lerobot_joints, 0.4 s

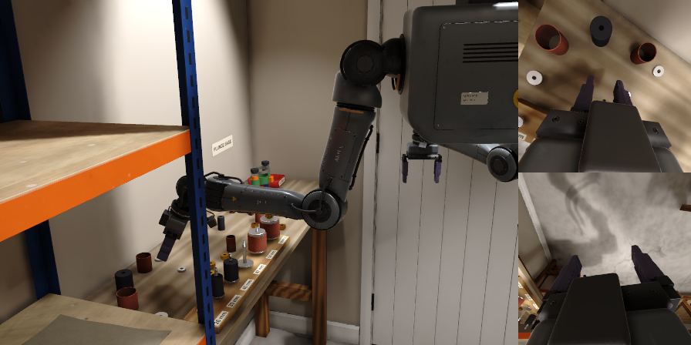R joints 30 -12 -31 74 21 -106 12, 535 8 180, 0 0 -100, 0 -100 0, 94. L joints -8 9 75 91 1 -74 22, 88 772 99, -5 44 -90, 99 11 0, 38. Torso joints 613. Base. Camera -1079 329 668, 95 14 -27, 13 -99 -4
{"right_j1.pos": 29.6, "right_j2.pos": -11.8, "right_j3.pos": -30.9, "right_j4.pos": 73.9, "right_j5.pos": 21.4, "right_j6.pos": -106.2, "right_j7.pos": 11.7, "right_grip.pos": 100, "left_j1.pos": -7.6, "left_j2.pos": 9.3, "left_j3.pos": 75.3, "left_j4.pos": 90.7, "left_j5.pos": 1.1, "left_j6.pos": -73.6, "left_j7.pos": 22.3, "left_grip.pos": 40, "t1.pos": 613.4, "forward.pos": 0.0, "left.pos": 0.0, "turn_left.pos": 0.0}

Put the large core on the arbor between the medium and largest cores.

{"right_j1.pos": 29.7, "right_j2.pos": -11.8, "right_j3.pos": -30.9, "right_j4.pos": 73.9, "right_j5.pos": 21.4, "right_j6.pos": -106.2, "right_j7.pos": 11.7, "right_grip.pos": 100, "left_j1.pos": -5.1, "left_j2.pos": 18.3, "left_j3.pos": 80.7, "left_j4.pos": 76.9, "left_j5.pos": -3.0, "left_j6.pos": -68.9, "left_j7.pos": 18.8, "left_grip.pos": 66, "t1.pos": 613.4, "forward.pos": 0.1, "left.pos": -0.2, "turn_left.pos": 0.0}
